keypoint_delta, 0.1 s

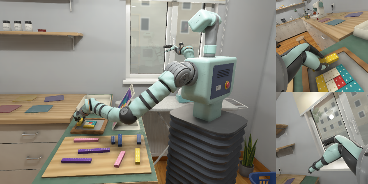R 222 52 1531, -97 19 14, 6 -38 92, 81, tips 13 -10 103, 18 89 104, 3 90 105. L -363 501 1083, 1 87 50, 100 -1 -1, 9, tips 13 -24 105, 13 -53 105, 5 -38 53. Base. Camera 551, 0 27 96, 100 -2 0

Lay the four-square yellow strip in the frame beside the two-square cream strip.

R500500500 L501505499489500503507500502t501489497i502511497m500500500 B500500500
